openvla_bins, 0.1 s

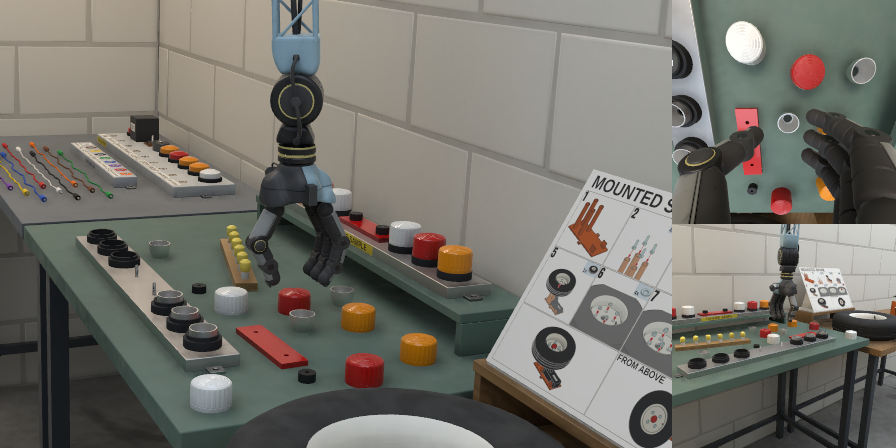R -65 74 1772, -2 97 25, 90 -9 42, 54, tips 0 -40 176, 30 37 178, 0 37 178, -30 37 178. Camera 1448, 5 -97 -24

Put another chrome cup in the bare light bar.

131 132 129 128 128 128 90 128 128 128 128 128 128 128 128 128 128 128 128
